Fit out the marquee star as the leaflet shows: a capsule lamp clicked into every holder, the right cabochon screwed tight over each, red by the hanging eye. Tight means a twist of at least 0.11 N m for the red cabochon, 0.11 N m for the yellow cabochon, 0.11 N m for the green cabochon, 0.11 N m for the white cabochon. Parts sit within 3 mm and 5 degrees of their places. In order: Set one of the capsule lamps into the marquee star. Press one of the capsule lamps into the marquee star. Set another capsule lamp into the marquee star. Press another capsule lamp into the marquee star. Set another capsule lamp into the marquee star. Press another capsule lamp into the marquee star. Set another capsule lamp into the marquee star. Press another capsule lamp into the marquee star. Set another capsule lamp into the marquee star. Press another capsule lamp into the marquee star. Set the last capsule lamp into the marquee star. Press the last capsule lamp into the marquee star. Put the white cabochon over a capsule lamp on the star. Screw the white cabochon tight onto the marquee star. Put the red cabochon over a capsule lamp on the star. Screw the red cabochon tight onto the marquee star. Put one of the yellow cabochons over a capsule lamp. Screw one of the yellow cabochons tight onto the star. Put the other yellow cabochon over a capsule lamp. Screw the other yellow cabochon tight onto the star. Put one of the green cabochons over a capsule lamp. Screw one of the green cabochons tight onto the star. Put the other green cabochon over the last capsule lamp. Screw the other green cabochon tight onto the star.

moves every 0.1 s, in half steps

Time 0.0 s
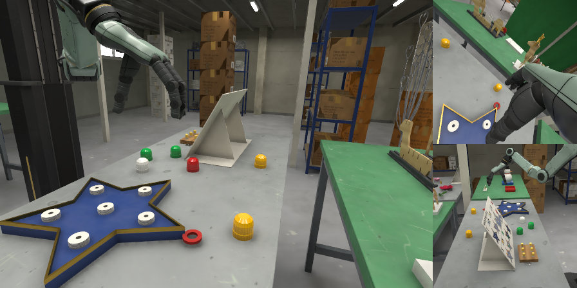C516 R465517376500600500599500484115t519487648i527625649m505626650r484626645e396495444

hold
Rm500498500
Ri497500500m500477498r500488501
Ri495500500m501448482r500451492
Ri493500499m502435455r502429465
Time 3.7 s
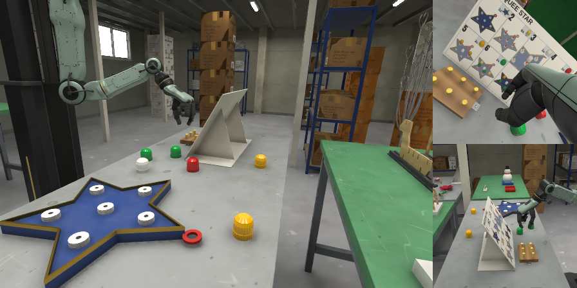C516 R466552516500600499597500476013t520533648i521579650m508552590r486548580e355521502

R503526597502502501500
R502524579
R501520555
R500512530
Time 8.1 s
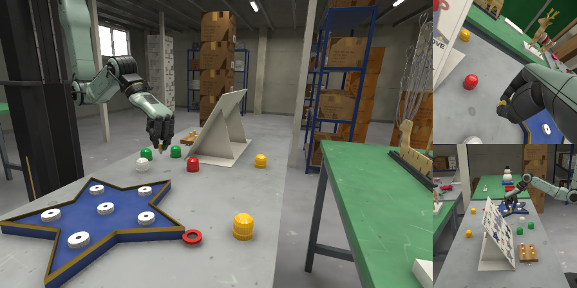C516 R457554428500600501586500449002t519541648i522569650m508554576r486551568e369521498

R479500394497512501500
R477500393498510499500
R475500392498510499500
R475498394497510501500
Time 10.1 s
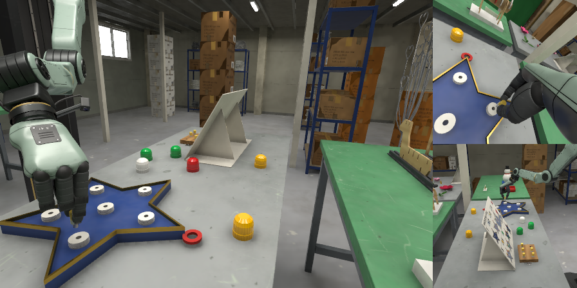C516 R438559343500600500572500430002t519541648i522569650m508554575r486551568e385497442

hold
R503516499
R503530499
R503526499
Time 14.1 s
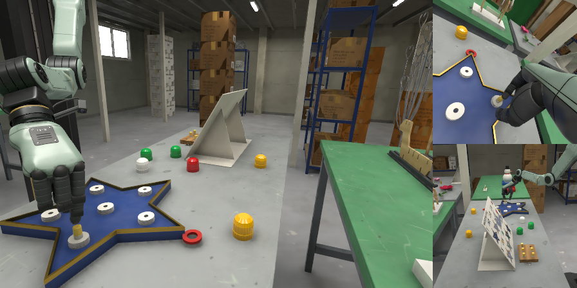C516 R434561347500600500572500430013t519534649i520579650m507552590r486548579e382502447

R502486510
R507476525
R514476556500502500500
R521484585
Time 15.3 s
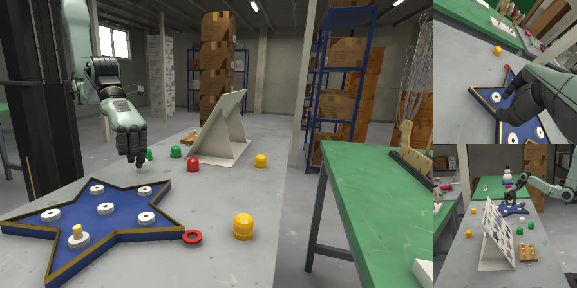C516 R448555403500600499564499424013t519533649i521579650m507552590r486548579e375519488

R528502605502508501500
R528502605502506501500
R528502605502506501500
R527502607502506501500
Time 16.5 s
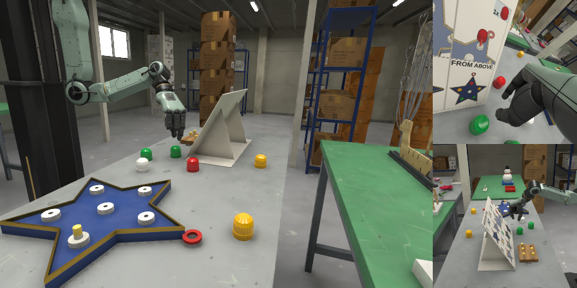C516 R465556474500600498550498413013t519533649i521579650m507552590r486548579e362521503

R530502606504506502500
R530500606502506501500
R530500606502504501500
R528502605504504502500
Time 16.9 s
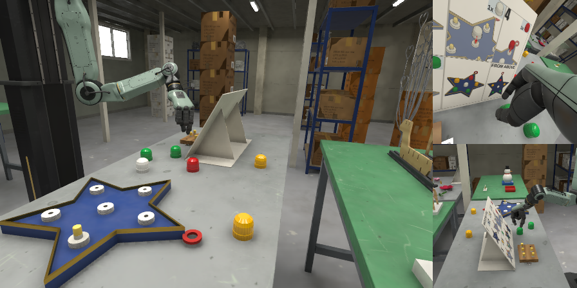C516 R471556498501600498546498411013t519533649i521579650m507552590r486548579e370521505

R528504605504504502500
R530506606504504502500
R529510603504504502500
R526516593502504501500
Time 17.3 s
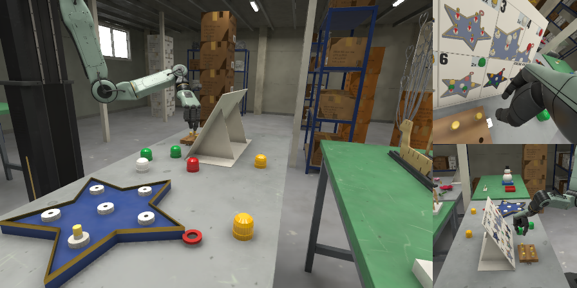C516 R476558521501600499542499409013t519533649i521579650m507552590r486548579e381519511

R518524566
R512526540
R506516518504500502500
hold
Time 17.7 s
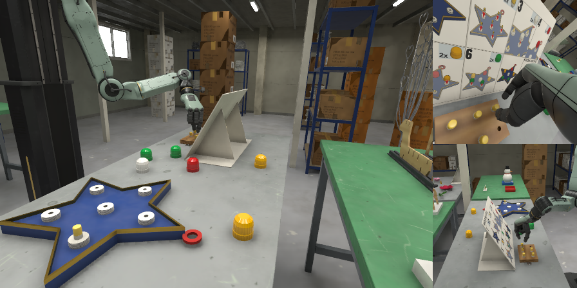C516 R478562529500600500541500409013t519533649i521579650m507552590r486548579e386518515

hold
hold
R500518500
R500536500t501501500i500499500
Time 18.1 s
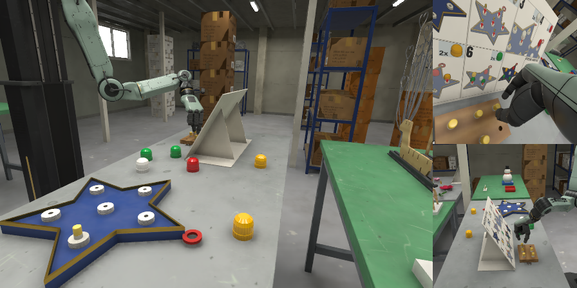C516 R478565529500600500541500409013t519533649i521579650m507552590r486548579e386518515

R499538497t501503499i500497499m500500499
R500532500t501507499i501493499m500500497r500500497
R500522500t500502500i500498500m501500500r500500501
R500510500t500502501i500498501m500500501r500500501
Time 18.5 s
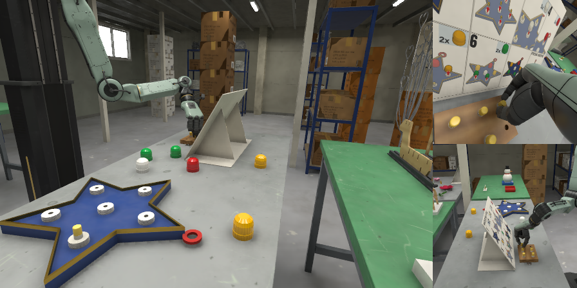C516 R478571528500600500541500409007t520538648i521575650m508552588r486548579e385518515

Rt500501501i500498501
Rt499503500i500496500
Rt500505500i501494500
R500500500t500505500i501495500
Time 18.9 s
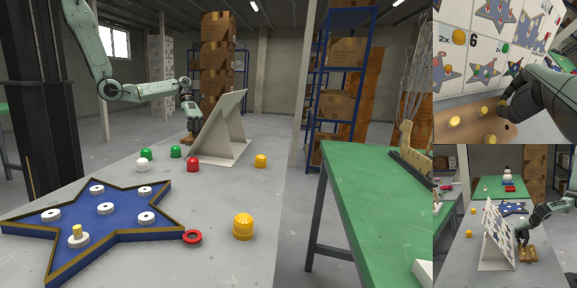C516 R478571528500600500541500409003t519540649i521571650m508552590r486549580e385518515

Rt500502500i500497500
Rt500503499i500497499m500500499r500500499
R500498500t501507497i501493497m500500497r500500497
R500482500t501510496i502490496m500500496r500500496
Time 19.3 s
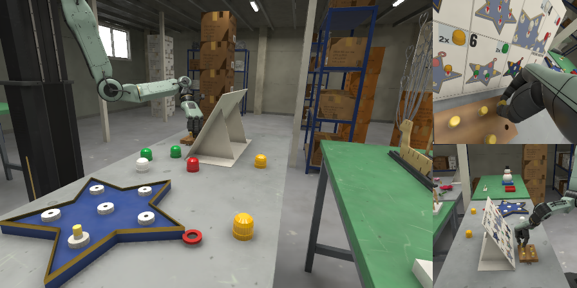C516 R478570528500600500541500409001t519541648i522570650m508552588r486549578e385518515

R498460495t501510497m500500496
R490440476m500500496r500500497
R481434453m500500496r500500497
R471448429t501510497m500500496r500500497
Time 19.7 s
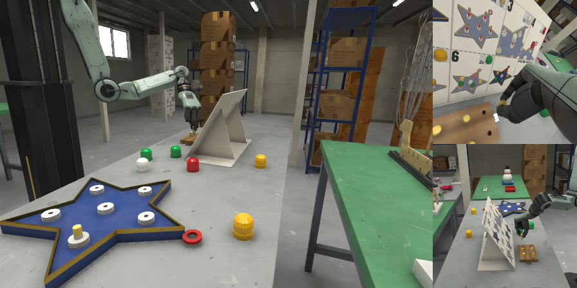C516 R475557521500600500542500409001t519541648i522570650m508553583r486549574e383519513

R464466409m500500496r500501497
R459482401m500500496r500501497
R457492400498502499500
R459498401m500500497r500501497
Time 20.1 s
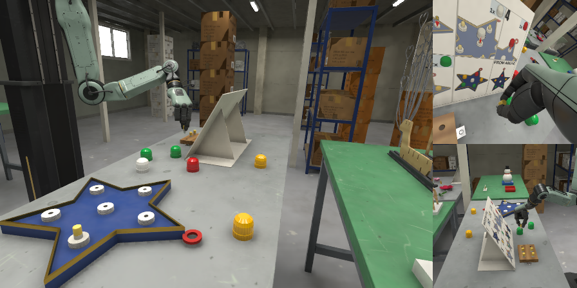C516 R466554499500600501541501409000t519542648i522570650m508553579r486550571e372521506

R460500399
R458500398m500501498r500501498
R458500398
R457500400m500501499r500501499
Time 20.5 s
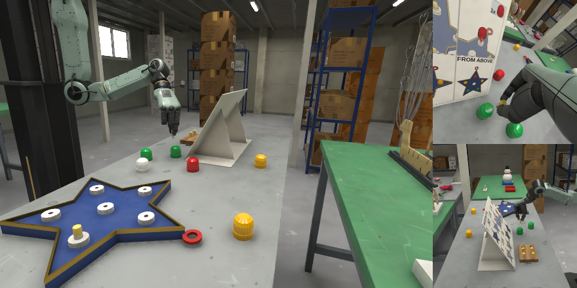C516 R458553477500600501541501409001t519542648i522570650m508554576r486551568e360521503

R457502400497502501500
R461502401
R462500404
R462500404
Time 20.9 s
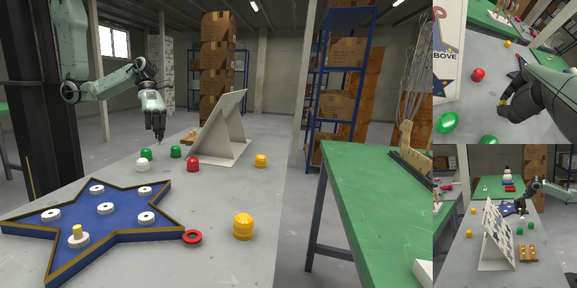C516 R449554455500600501541501409001t519542648i522570650m508554576r486551568e355521506

R461500401498502499500
R459500401
R459502401
R460502399
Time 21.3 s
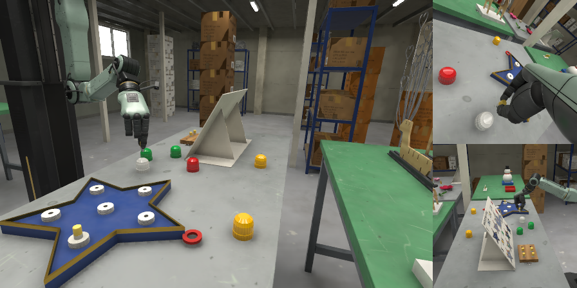C516 R440554433500600502540502408001t519542648i522570650m508554576r486551568e357521507

R461500397496502500500
R461500397
R460500399
R458500398
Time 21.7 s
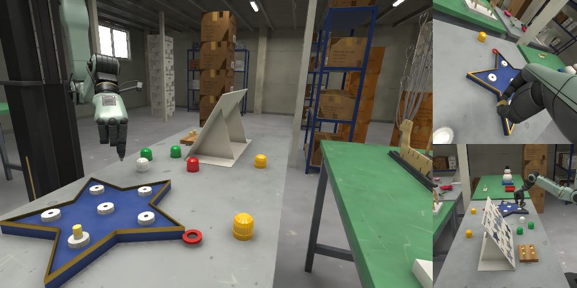C516 R432554410500600501540501408001t519542648i522570650m508554576r486551568e364521502

R458500398t502510497
R459500396498502499500
R459500396
R460502399
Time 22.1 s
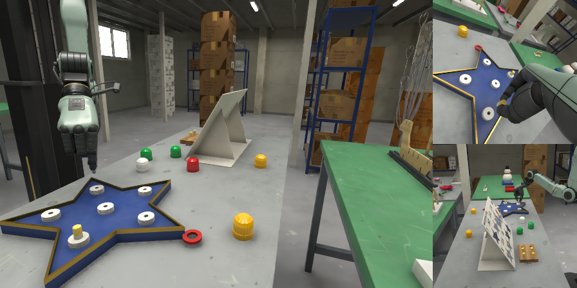C516 R423554387501600501539500408001t520542648i522570650m508554576r486551568e370520490

R460504399
R461508401499502502500
R463512407
R471520429
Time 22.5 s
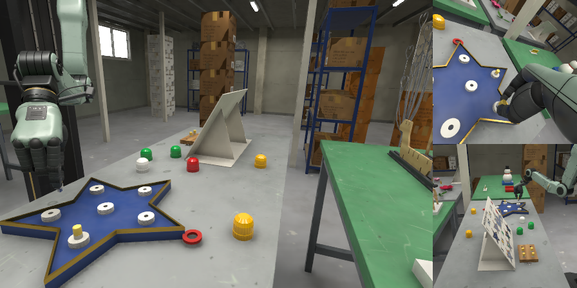C516 R414556366500600501538501408001t520542648i522570650m508554576r486551568e373516474

R482524456
R493518480
hold
hold
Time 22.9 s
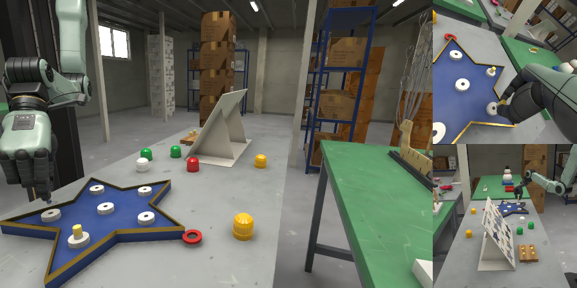C516 R413559362500600501538501408001t520542648i522570650m508554576r486551568e373515470

hold
R501516498498500499500
R502530496
R501526498
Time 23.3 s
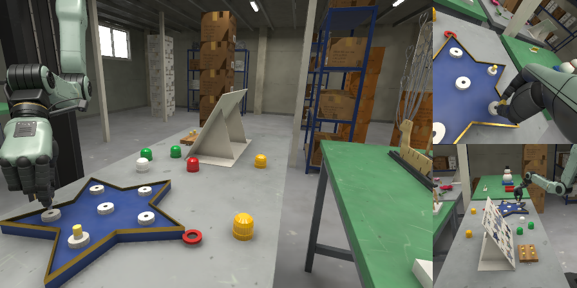C516 R413563362500600500538500408001t520542648i522570650m508554576r486551568e373515470

R501516498
R500514500
R500514500
hold
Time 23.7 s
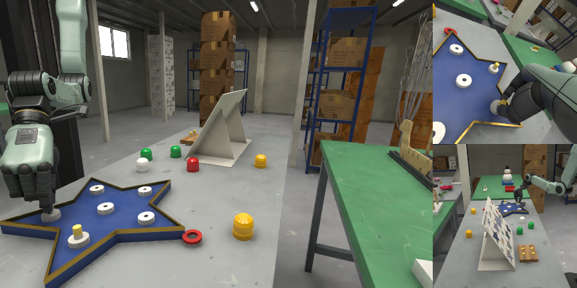C516 R413566362500600500538500408001t520542648i522570650m508554576r486551568e373515470

R500502500
Rt503509498
hold
Rt502507498i501493498
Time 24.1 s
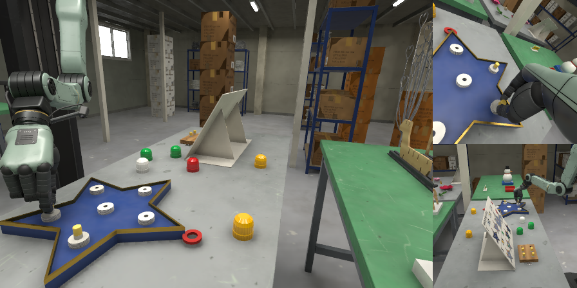C516 R413566362500600500538500408001t520542648i522570650m508554576r486551568e373515470

R500502500t500503499i500498499
R500504500t499500500i500501500
hold
Rt499500500i500501500
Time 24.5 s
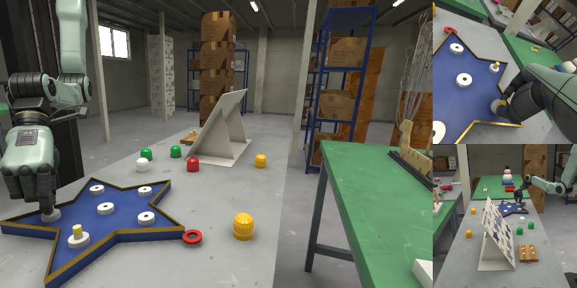C516 R413567362500600500538500408004t520540649i522571650m508554576r486551568e373515470

Rt500500499i500501500
Rt500498499i499503500
Rt500497499
hold
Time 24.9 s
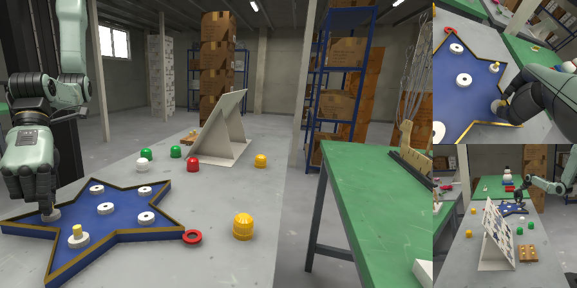C516 R413567362500600500538500408007t519538648i521574650m508554576r486551568e373515470

Rt500499501i500501500m500499503r500499503
R500496500t500498501i499503500m500498505r500498507
R499478502t500496501i499505500m500499509r500497508
R498462504m500500508r500498508
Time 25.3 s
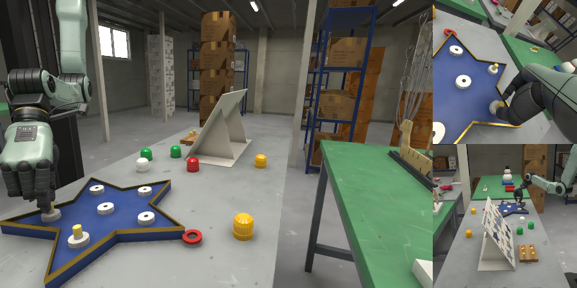C516 R413564362500600500538499408011t519535649i520578650m508552583r486549575e373515470

R494466515
R492480525r500500503
R491494527m500500503r500500502
R493504521
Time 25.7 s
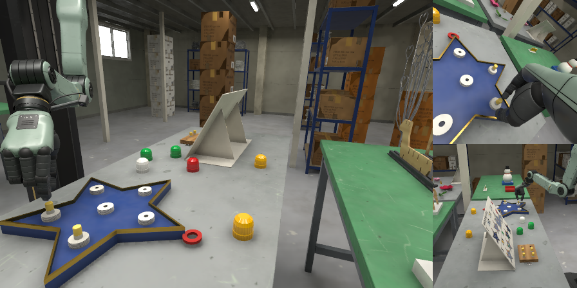C516 R411560367500600500538500408014t519533649i520580650m508552587r486548579e372516474

R495518511
R499526502m500500502
R500528500
R498532504
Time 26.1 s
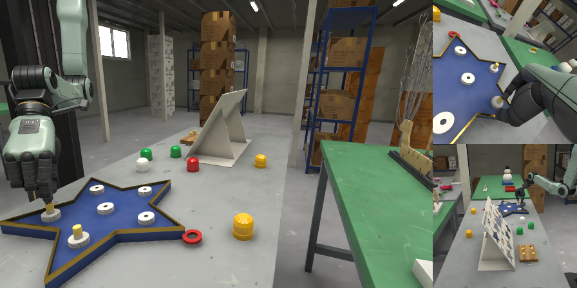C516 R411563367501600498538498408012t519533649i521577649m508552590r486548580e371517476

R498534506
R498528506i499503502
R498508506i499504502
R498490506i499505502
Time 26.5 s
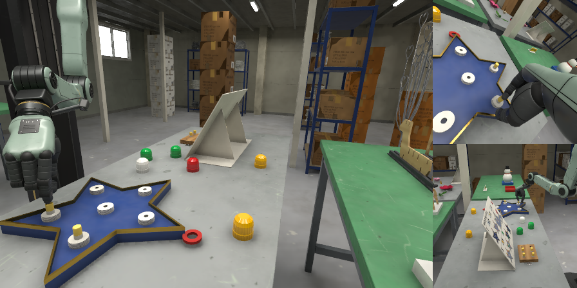C516 R411562367501600498538498408013t519533649i520579650m508552590r486548580e371517476

R499488502
R500490500i500501500
Ri500499499
hold
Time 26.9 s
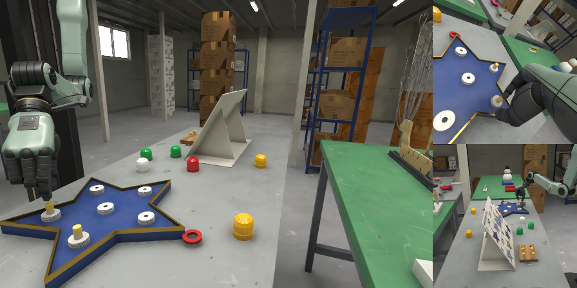C516 R411561368500600500538500408014t519533649i520580650m508552590r486548580e371517476

R502498501
R505488509
R512476524
R523476555
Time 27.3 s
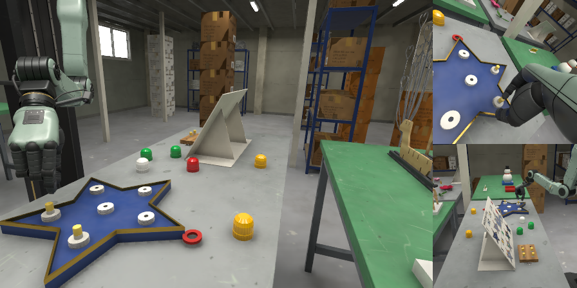C516 R413557372500600500538499408014t519533649i520579650m508552590r486548580e371517477

R533484581
R540492597
R545496601502498501500
R544500598
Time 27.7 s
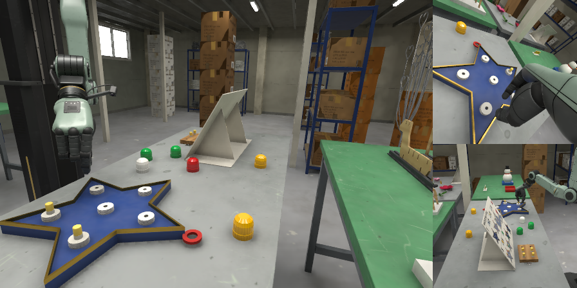C516 R421555393500600499539499408014t519533649i520579650m508552590r486548580e369520492

R544500598
R543500600
R543502600503498499500
R545502601
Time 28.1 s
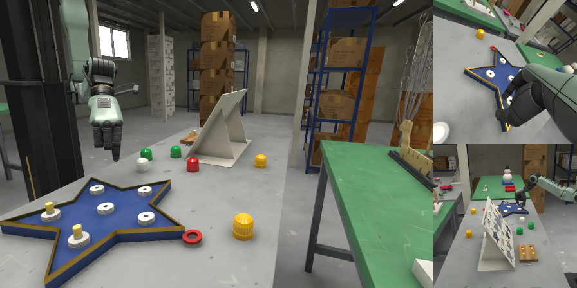C516 R430556416500600500539500408014t519533649i520579650m508552590r486548580e363521504

R545502601501498498500
R543502600
R541502599502498501500
R544500598
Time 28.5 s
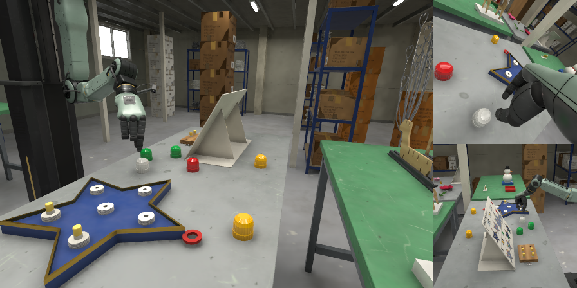C516 R439556438499600499540499408014t519533649i520579650m508552590r486548580e354520510

R543500596503498499500
R541502593
R541502593
R541502593504496500500
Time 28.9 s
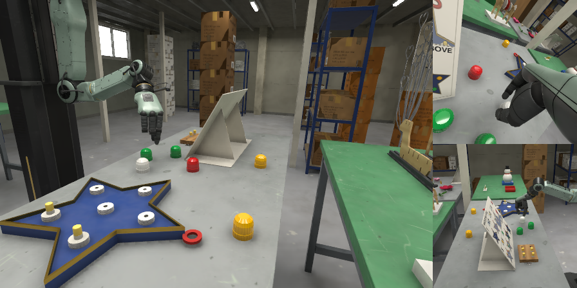C516 R448555459500600499541499409014t519533649i520579650m508552590r486548580e351520507

R541502593
R543502596
R545500599502498501500
R547500602
